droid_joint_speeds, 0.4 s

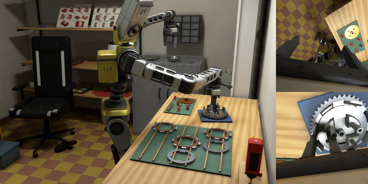R joints 70 22 -72 68 -111 92 -126, 541 -130 45, 0 1 -100, -19 -98 -1, 29. L joints 149 60 -124 99 -61 105 -125, 378 331 351, 0 0 -100, 35 -94 0, 110. Torso joints 468. Base. Camera -76 -1640 640, 11 95 -30, 99 -12 -1

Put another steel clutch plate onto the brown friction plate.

[0.05, 0.01, 0.02, 0.04, 0.03, 0.06, 0.02, 0.74, 0.00, 0.00, 0.00, 0.00, 0.00, 0.00, 0.00, 0.00, 0.000, 0.000, 0.000, 0.000]
